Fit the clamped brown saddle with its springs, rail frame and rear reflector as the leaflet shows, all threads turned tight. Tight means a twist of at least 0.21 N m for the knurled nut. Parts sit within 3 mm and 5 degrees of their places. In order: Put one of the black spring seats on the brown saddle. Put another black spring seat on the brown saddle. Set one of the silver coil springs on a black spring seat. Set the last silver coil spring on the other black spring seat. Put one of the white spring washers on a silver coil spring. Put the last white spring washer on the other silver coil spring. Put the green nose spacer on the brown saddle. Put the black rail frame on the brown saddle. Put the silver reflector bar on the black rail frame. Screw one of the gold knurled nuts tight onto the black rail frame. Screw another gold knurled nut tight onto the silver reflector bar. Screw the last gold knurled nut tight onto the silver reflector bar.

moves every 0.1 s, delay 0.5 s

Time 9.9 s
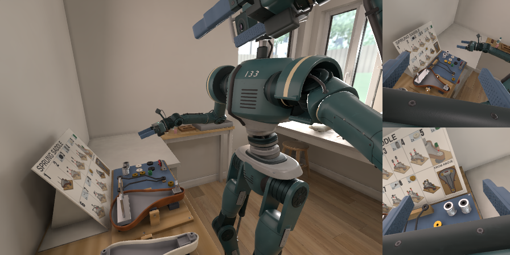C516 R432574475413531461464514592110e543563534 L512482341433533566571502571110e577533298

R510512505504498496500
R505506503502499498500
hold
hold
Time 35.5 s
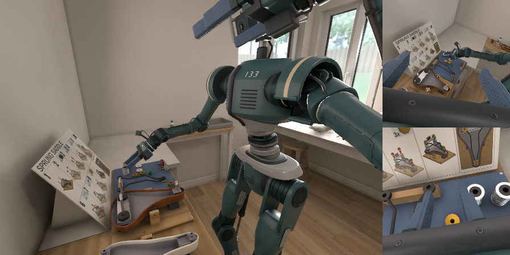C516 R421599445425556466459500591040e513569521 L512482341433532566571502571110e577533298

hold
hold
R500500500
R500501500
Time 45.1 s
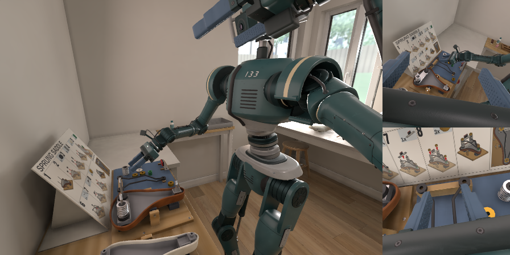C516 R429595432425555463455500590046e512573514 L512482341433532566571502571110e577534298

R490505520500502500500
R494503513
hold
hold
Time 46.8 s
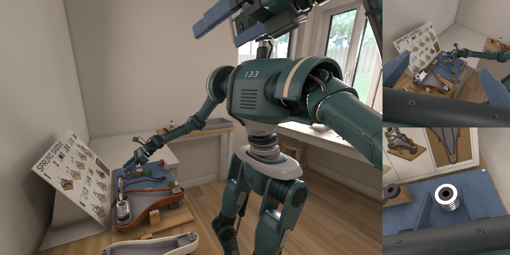C516 R412611454423555469463500593046e510568521 L512482341433533566571502571110e577533298

hold
hold
hold
R502496498
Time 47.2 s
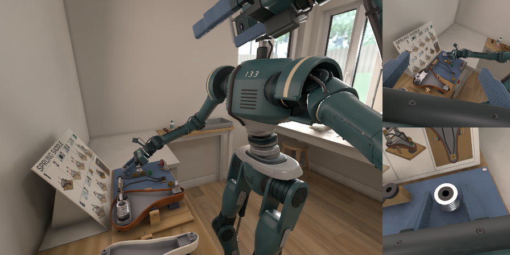C516 R412612454423556469463500593040e510568521 L512482341433533566571502571110e577533298

R505491495
R509484488500499500500
R514479480500498500500e503502499
R518474470500497500500e502505494
R521473462500496500500e500507490
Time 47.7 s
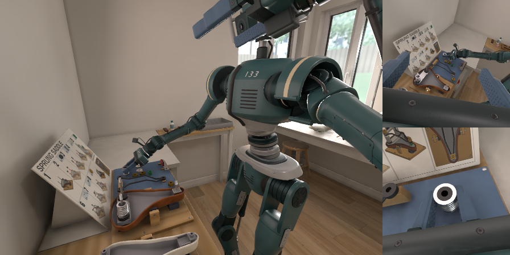C516 R412612454423556469463500593030e510568521 L512482341433533566571502571110e577533298

R522472458500496501500e496508486
R522474456500496500500e494510482
R522474456500495500500e492511478
R522475455500495500500e491510474
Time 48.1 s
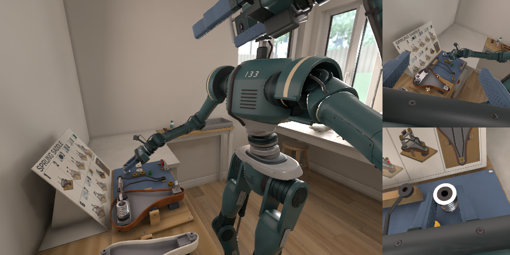C516 R416606450423556468461500592030e510568521 L512482341433533566571502571110e577533298

R522475455500496500500e491510471
R522475455500496500500e490509467
R521476456499495500500e490508466
R520477457499496500500
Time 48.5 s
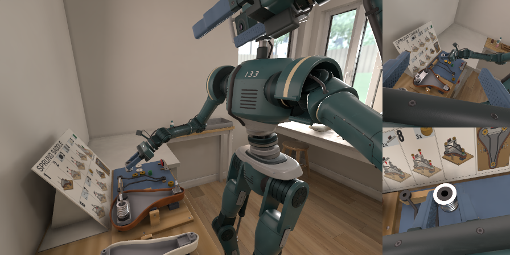C516 R425595434425555464457500590030e509571515 L512482341433533566571502571110e577533298

R517481463500496500500
R514485471500497500500
R511489478
R508491483500498500500
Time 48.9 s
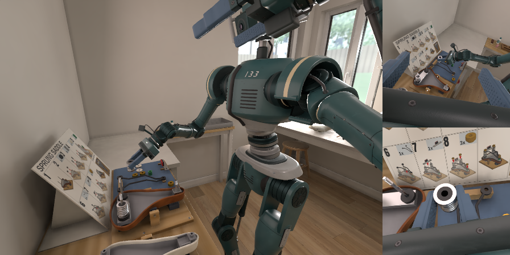C516 R435584416427555460451499587030e506576503 L512482341433533566571502571110e577533298

R505495490
R502498496
hold
hold
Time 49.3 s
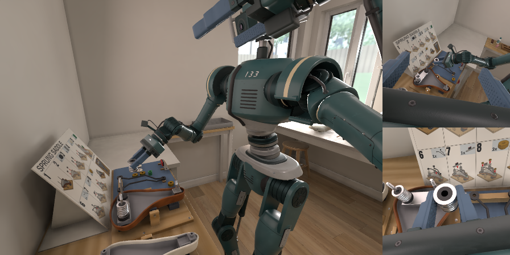C516 R443576401429555456447500585030e502577490 L512482341433533566571502571110e577533298

R494500498499500499500
R488500494e497499492
R479500488498500499500
R474501484497500499500
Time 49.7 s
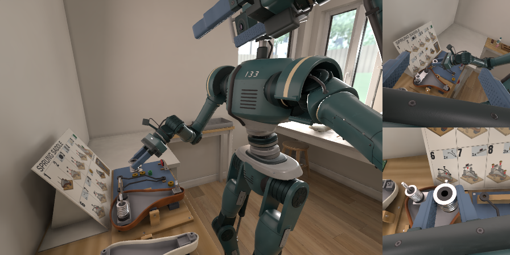C516 R445574396430555454445500584030e501578486 L512482341433533566571502571110e577533298

R478502486497500499500
R486504491
R494505496499500500500
R498507499
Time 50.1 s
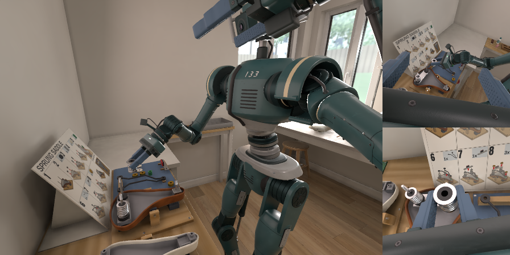C516 R443574395431555454445501584030e500577485 L512482341433533566571502571110e577533298

R500510501
R499512502
R500513502
R500513501
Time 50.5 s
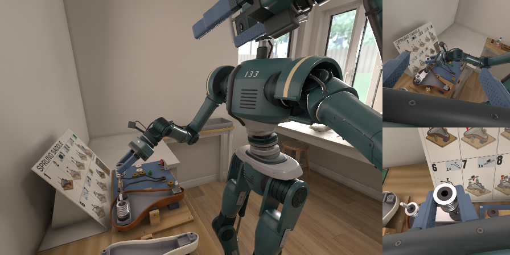C516 R434575389431555452445504584030e497575480 L512482341433533566571502571110e577533298

R499509501
hold
hold
R500507501
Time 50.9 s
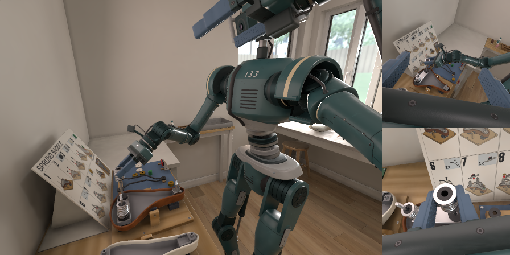C516 R434579389432555452445505583030e498576481 L512482341433533566571502571110e577533298

R500515501502501501500e507505499
R500525500503501502500e510506498
R500529500504501502500e510506499
R500525500e508504500
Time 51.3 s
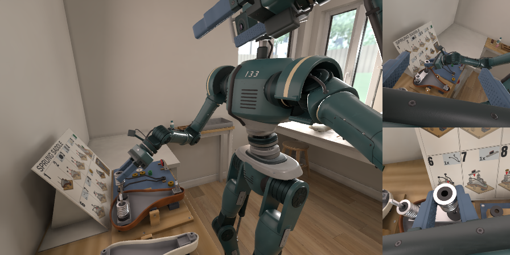C516 R434582389432555452445505583030e499576481 L512482341433533566571502571110e577533298

R500517500501500501512
R500507500
R501503500
hold
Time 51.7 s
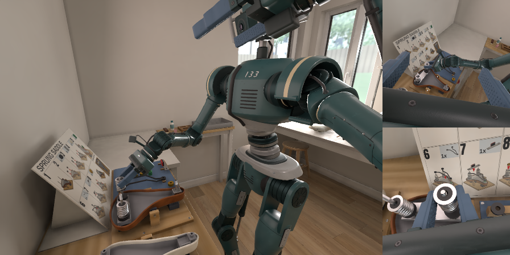C516 R434589389430555454446501584030e501578481 L512482341433533566571502571110e577533298

hold
hold
R504497502
R509493506
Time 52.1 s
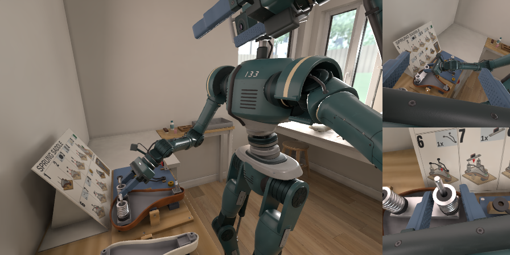C516 R433595389429554455446499584042e503579481 L512482341433533566571502571110e577533298

R516488514
R520485523500501500500
R518488537500502500500
R512493549500503500500e515497543
R505499556500504500500e516493548
R500503558500504500500e516488549
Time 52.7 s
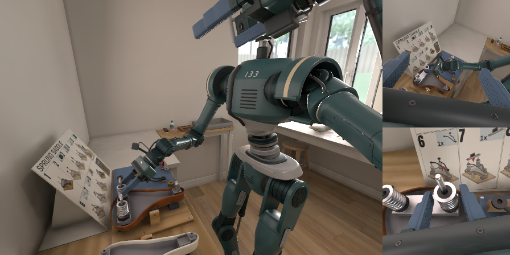C516 R435594389429555455446500584042e504579482 L512482341433533566571502571110e577533298

R495507558500504500500e515483549
R493509557500504499500e514480547
R491511557500504500500e514476544
R490511557500504500500e514474541
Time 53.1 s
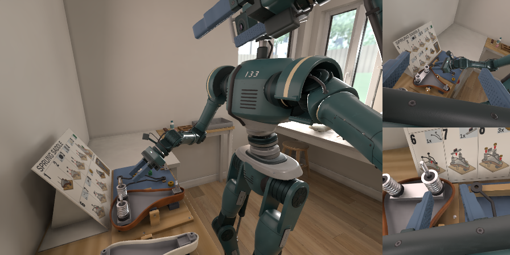C516 R442589404428555456448500585042e508579496 L512482341433532566571502571110e577533298

R489512557501504500500e513473537
R488513555500504500500e512473532
R487514555500504500500e511473528
R488513552500504500500
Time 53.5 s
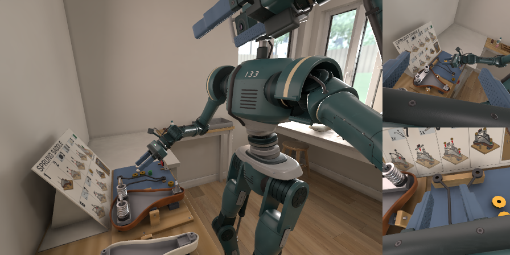C516 R440592428427555460453500588042e514573516 L512482341433532566571502571110e577534298

R490511544500504500500
R491509536500503500500
R493508528501502500500
R494506522501502500500
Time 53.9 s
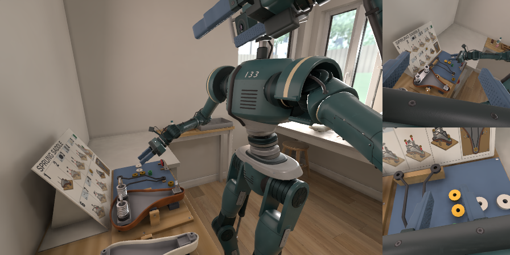C516 R435597451425555464457500590042e519561533 L512482341433532566571502571110e577533298

R497504512
R499501505
hold
hold
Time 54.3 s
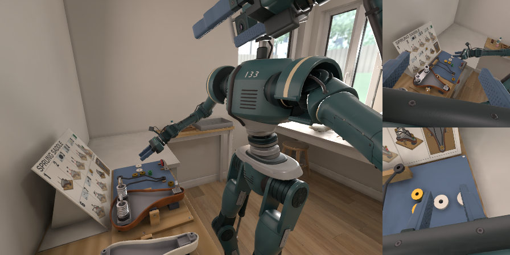C516 R430602470423555468462501592042e522552541 L512482341433533566571502571110e577533298

R498505499
R495512497
R491521495
R490526494
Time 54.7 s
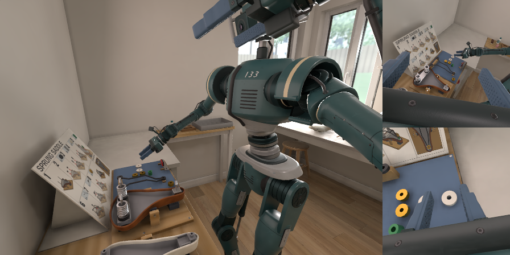C516 R428604476423556469463500593042e523550542 L512482341433533566571502571110e577533298

R491523496
R494516498
R497507499
hold
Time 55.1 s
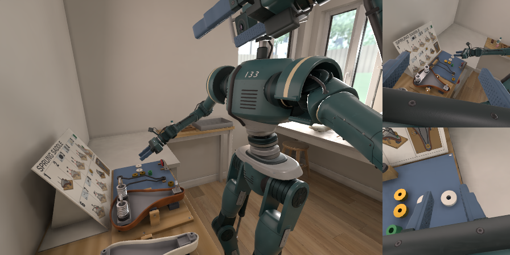C516 R428605475423556470463500593042e522552541 L512482341433533566571502571110e577533298

R500500500
R500500500500500500478
hold
hold
